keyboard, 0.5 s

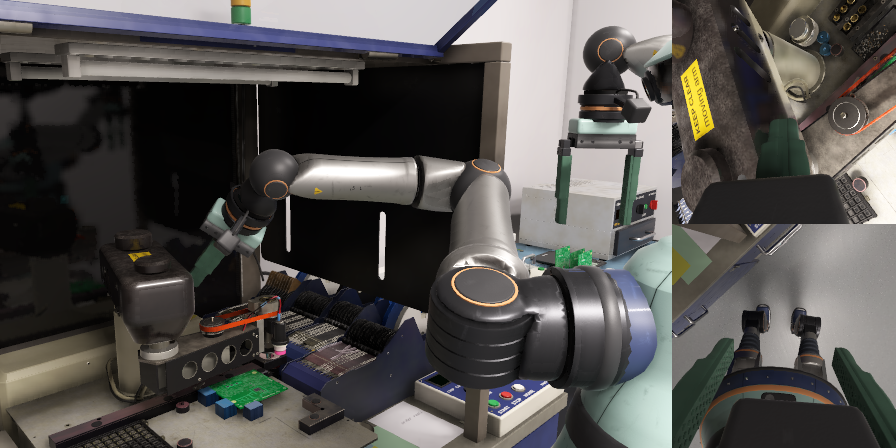R 373 165 840, 0 100 0, 100 0 -2, 80. L -212 269 868, -57 74 36, 81 57 14, 0. Camera 1435, 0 21 98, 100 -1 0

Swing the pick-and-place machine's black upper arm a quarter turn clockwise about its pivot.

L> a54 f1 s39 q1 j4
